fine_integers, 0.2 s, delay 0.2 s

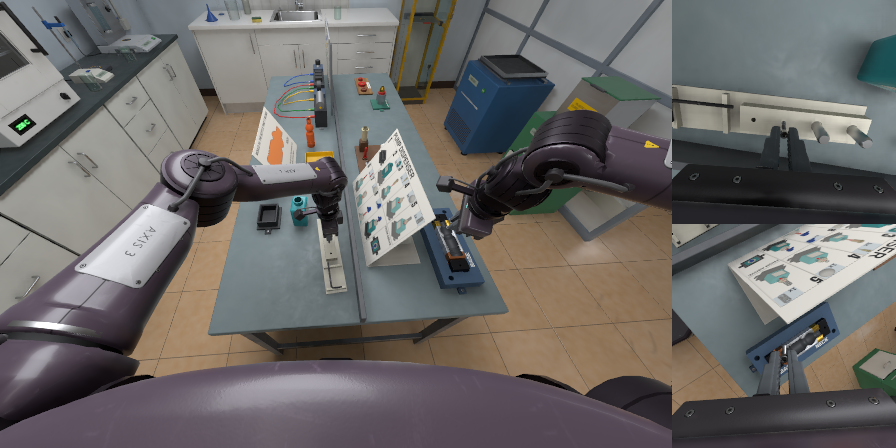R 457 -294 281, 34 -4 -94, 88 -33 33, 9. L 561 22 70, 0 0 -100, 98 17 0, 9. Base. Head 0 53. Camera 131 -3 720, 59 0 -80, 0 -100 0
45721,-29389,28053,23572,16605,3704,862,56095,2229,7050,20176,24036,29,887,0,0,0,-15,9301

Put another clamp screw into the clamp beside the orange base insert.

45702,-29376,28071,23569,16603,3704,0,54439,6558,13842,20923,22921,688,0,-1,-18,-1,-27,9302
